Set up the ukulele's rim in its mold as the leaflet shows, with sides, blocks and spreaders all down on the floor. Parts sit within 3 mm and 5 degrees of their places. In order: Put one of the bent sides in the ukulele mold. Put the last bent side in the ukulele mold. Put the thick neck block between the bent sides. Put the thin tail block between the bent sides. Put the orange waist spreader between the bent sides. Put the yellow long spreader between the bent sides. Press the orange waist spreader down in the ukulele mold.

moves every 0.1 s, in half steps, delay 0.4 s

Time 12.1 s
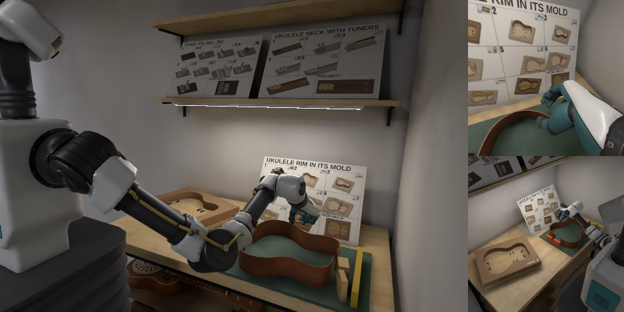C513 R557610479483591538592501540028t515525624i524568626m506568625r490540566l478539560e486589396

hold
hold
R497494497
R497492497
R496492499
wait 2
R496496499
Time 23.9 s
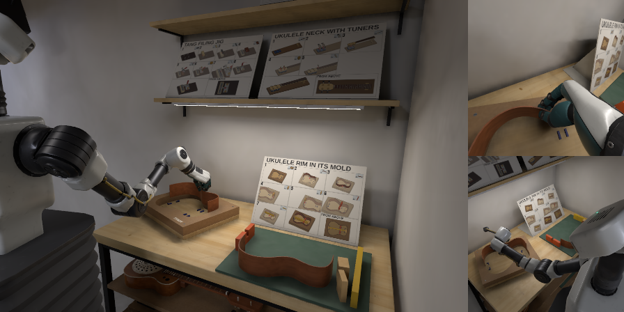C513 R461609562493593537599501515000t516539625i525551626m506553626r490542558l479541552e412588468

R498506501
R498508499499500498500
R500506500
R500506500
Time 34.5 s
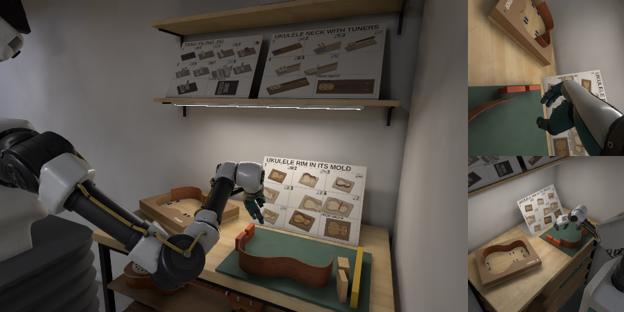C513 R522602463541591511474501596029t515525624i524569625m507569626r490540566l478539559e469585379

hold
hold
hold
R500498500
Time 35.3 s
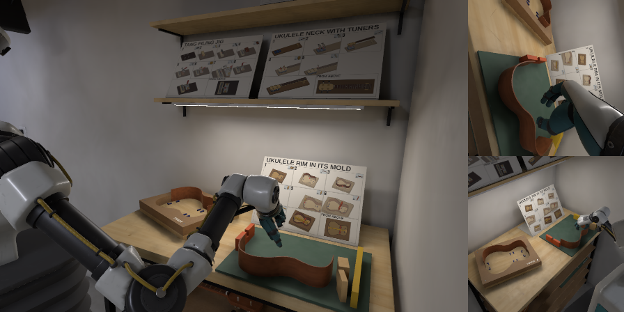C513 R530602433543590505488501599029t515525624i524569625m507569626r490540566l478539559e464585353

hold
hold
hold
hold
R500518500t500505500i500495500m500494500
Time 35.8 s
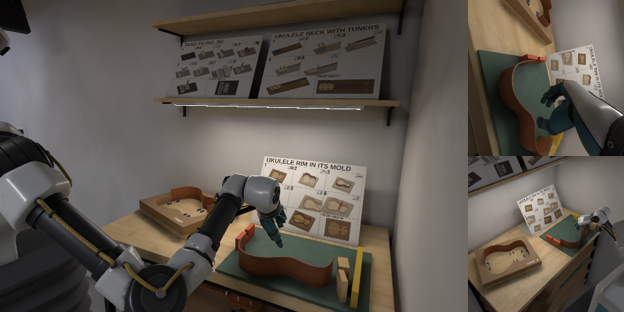C513 R531602432543590505488501599029t515525624i524569625m507569626r490540566l478539559e464585353

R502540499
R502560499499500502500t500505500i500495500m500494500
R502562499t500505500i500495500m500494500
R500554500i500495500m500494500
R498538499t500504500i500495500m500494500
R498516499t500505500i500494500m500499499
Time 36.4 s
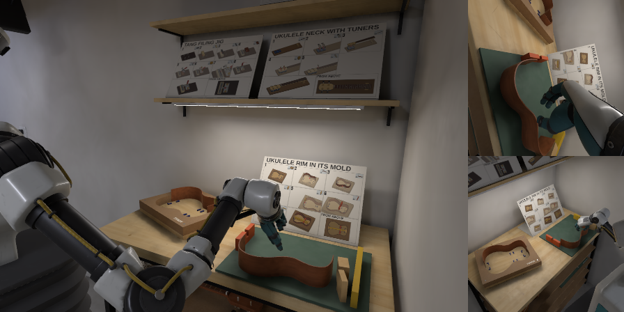C513 R531606432542590505488501599022t515528625i524565625m507565626r490540566l478539559e463586353

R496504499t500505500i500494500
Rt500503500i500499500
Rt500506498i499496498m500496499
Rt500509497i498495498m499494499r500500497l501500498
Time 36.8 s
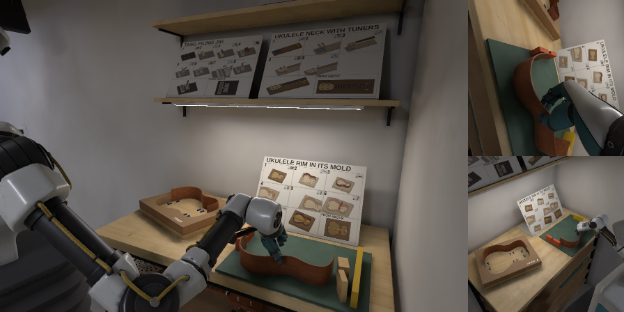C513 R532617432542591505488501599010t515533625i524559626m507558626r490540566l478539559e460590354

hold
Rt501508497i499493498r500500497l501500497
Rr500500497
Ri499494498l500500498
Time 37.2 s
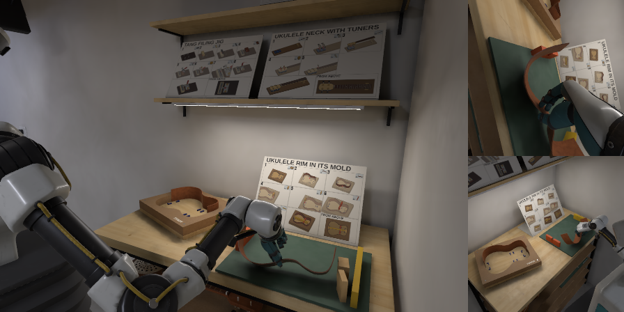C513 R532618432542591505488500599009t515534625i525559626m507558625r490540566l478539559e460590354

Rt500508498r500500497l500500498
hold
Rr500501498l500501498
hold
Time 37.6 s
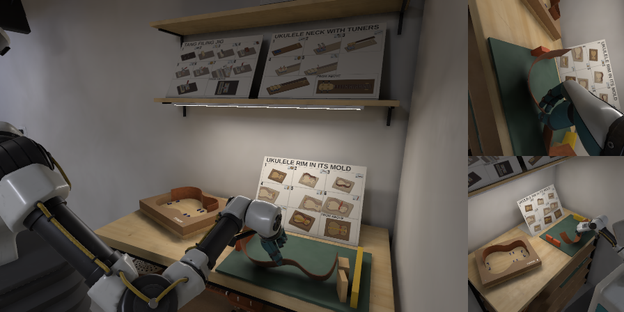C513 R532618432542591505488500599006t516535624i524558626m506554625r490540562l479539556e460590354

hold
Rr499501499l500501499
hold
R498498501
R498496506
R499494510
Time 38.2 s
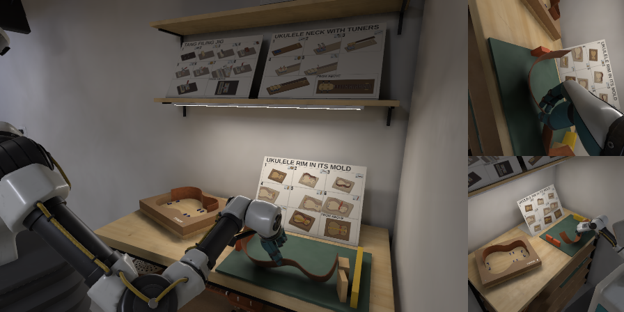C513 R532618432542591505488500599005t515536624i524558626m506554625r490541558l478541553e460590354

R500494515
R502494517
R503494519
R505494520
R505494520
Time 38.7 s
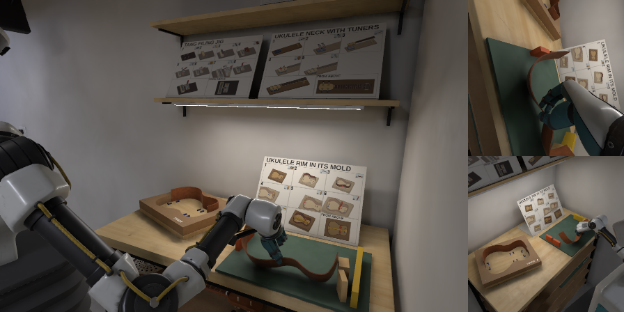C513 R532618433542591505488500599004t515537624i524557626m506553624r490542558l478541552e460591355

R505496518
R505496518
R505496518i499496499m500498500r500501499
R504498516m500498499
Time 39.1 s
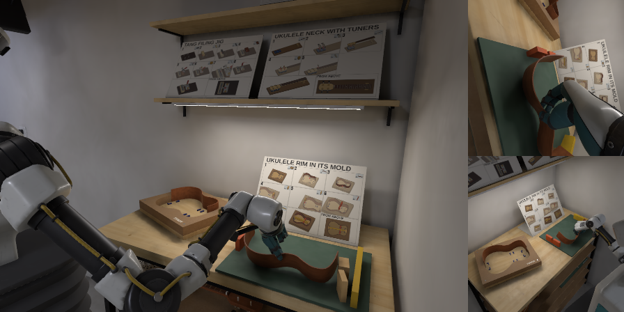C513 R533617437542591505488500599001t515538624i523555625m506553624r490542558l478541552e460592361

R503498511m500496498
R500496508i500498499
R499496504
hold
